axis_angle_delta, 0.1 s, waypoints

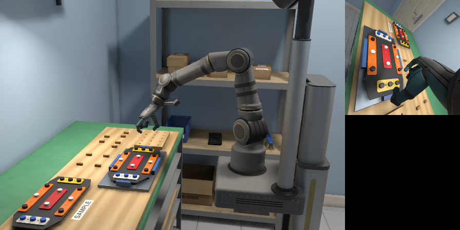R 462 -21 122, 0 0 -100, 71 70 0, 32, tips 13 9 93, 12 71 94, 5 37 62. Base. Camera 155 1283 608, 15 -94 -30, -99 -16 1

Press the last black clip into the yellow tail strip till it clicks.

position: -2.8 0.0 3.6; rotation: 0.94 0.22 0.27 0.3; gripper: 3.4; thumb: 0.0 -0.1 0.0; index: 0.0 0.1 0.0; middle: 0.0 0.0 0.0
base: 0.0 0.0 0.0
